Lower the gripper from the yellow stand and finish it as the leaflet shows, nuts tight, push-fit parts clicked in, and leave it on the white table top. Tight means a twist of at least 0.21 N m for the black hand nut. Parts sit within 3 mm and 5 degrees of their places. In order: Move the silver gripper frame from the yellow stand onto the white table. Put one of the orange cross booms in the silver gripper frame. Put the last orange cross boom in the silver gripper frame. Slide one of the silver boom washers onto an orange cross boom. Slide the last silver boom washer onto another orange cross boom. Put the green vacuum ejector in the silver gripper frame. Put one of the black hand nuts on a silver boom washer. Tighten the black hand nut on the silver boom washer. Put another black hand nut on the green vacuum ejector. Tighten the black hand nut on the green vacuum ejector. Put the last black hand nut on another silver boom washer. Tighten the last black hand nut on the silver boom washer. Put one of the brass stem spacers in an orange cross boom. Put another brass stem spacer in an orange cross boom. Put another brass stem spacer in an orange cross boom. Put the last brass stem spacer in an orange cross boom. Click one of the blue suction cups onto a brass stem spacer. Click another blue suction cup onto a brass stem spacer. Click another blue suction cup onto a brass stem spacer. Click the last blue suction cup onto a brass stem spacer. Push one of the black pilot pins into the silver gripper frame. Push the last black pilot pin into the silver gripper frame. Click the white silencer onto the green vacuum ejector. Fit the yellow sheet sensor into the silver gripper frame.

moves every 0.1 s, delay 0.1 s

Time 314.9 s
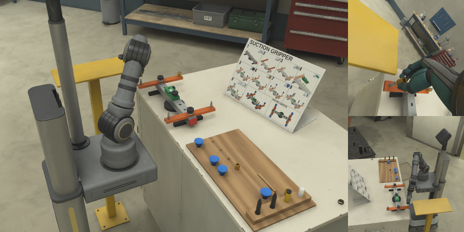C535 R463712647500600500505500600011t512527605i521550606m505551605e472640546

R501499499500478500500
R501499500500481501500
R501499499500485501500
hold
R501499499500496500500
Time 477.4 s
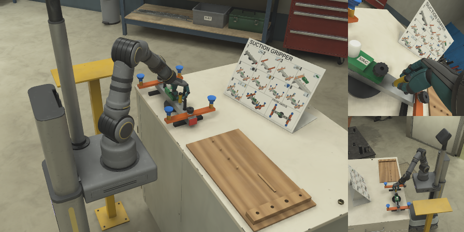C535 R510722608501600502597498524011t513526605i520551606m505550605e463633536

hold
hold
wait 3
R501502499t501509498i499493498
R501506499t502516495i498490497m500495498
R501508499t503523491i497486495m500491496
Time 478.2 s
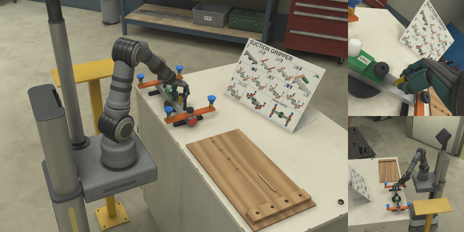C535 R510723608501600502597499524010t512527605i521550606m505550605e463633536

R500509499t503524491m499490496
R500509499i497485494
R500509499
R501509499t504523490m500491496
hold
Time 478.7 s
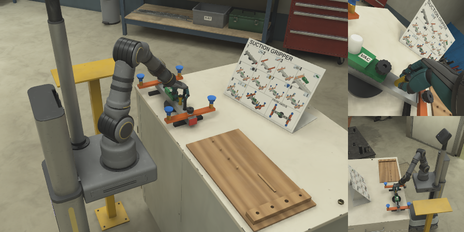C535 R510725608502600503597498524009t512528604i521550606m504549605e464633537

hold
hold
R501502499
R501497499
R501497499
hold
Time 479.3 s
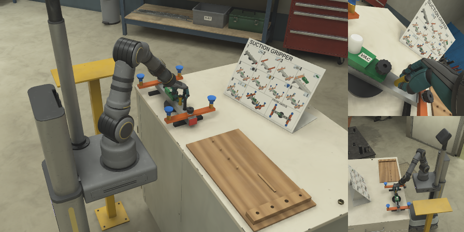C535 R510725608501600502597498524009t512528604i521550606m505549605e464633537

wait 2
Rt502512496i498492497m500496498
Rt500501500i500499500m500499500
Rt500499500i500501500m500501500
Rt500499500i500502500m500502500
Rt500499500i500502500m500502500
Rt500498500i500502500m500503500
Rt500495500i499506500m500505500
Rt501496500i499504499
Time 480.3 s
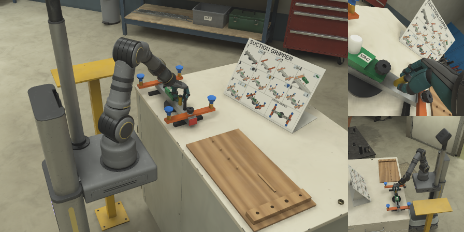C535 R510725608501600502597498524018t512523605i521554606m505553605e464633537

Rt501499500m501503500
hold
R500493500
R500482500
R503469498
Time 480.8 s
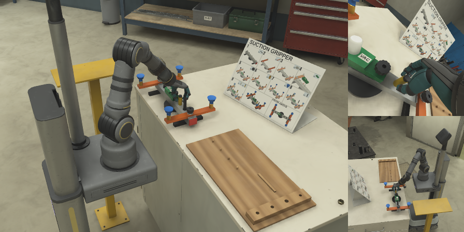C535 R510723608501600502597499524022t512522605i520557605m506556605e463633536

R508459495
R517461488t500495500i500505500m500506500
R528471479t500489500i500510500m500511500
R537483472t500484500i500515500m500515500
R542491469t500485500i500514500m500514500
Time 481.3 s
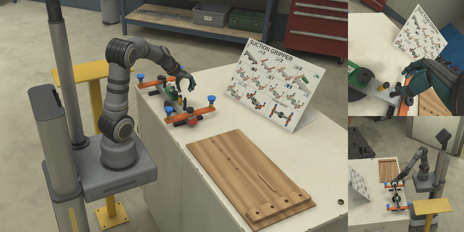C535 R518709602501600502597499524041t512513605i520567605m506567605e459631529

R544494468
R544495468499500500500
R544495467
R544496467
R544496468
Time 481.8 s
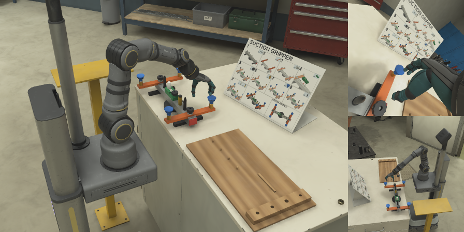C535 R537707589501600501597499524060t512503605i520575605m506575605e461631527

R544496468
R544495468500500500500
R544495467
R544495467499500500500
R544496467
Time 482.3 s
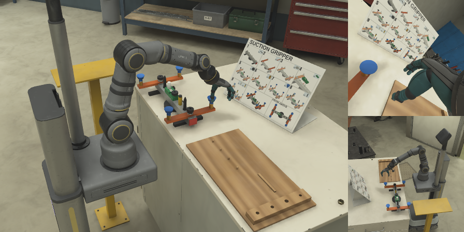C535 R556705575500600501597500524060t512503605i520575605m506575605e468632526

R542496469
R540496470
R535496474500500500500
R528497479
R519498486
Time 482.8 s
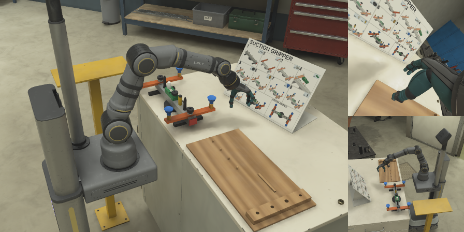C535 R572703563500600500597500524060t512503605i520575605m506575605e477635525

hold
R504499497
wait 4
R500500500
hold
R499500500
hold
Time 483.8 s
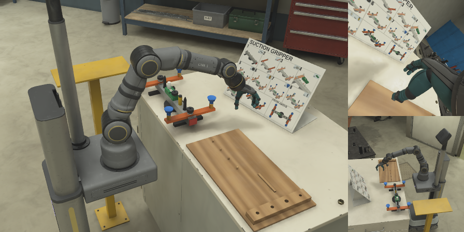C535 R574703561500600500597500524060t512503605i520575605m506575605e479636525

R500500500
hold
hold
hold
hold
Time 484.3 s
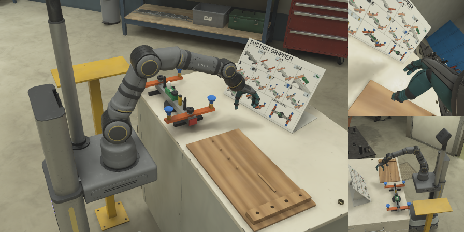C535 R574703561500600500597500524060t512503605i520575605m506575605e479636525

hold
hold
hold
hold
hold
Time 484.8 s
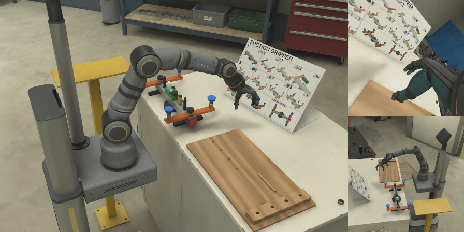C535 R574703561500600500597500524060t512503605i520575605m506575605e479636525

done
